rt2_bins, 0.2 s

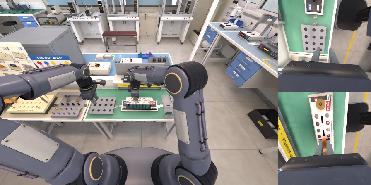R 486 25 118, 0 0 -100, -100 1 0, 12. L 418 273 186, 0 0 -100, -100 0 0, 30. Base. Head 0 50. Camera 50 2 698, 64 0 -77, 0 -100 0

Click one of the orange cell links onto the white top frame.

0 128 140 126 128 128 128 255 128 128 128 128 128 128 186 128 128 128 128 128
